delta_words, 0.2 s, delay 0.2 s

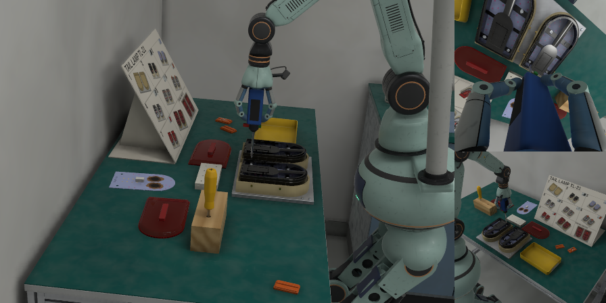R 120 662 1764, 0 100 -2, -9 -2 -100, 38, tips 0 -23 144, 26 13 145, -25 13 145. Base. Camera 871, 3 40 91, 100 -6 0

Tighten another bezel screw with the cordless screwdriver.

R right 1 down 5 away 1 tipaway 0 close 15t500527484i461478472m540481471 B500500500
